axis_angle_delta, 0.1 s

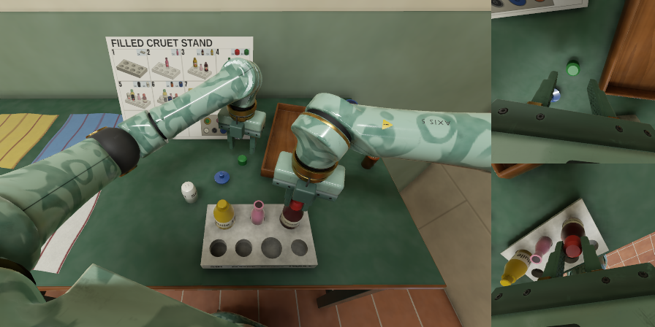R 391 -6 924, 0 0 -100, 1 -100 0, 27. L 543 171 875, 0 0 -100, 1 -100 0, 49. Base. Head 19 52. Camera 151 25 1332, 58 20 -79, 33 -94 0

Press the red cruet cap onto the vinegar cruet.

right position: 0.0 0.0 -0.4; rotation: -0.22 -0.90 0.37 0.1; gripper: 0.0
left position: 0.0 0.0 0.0
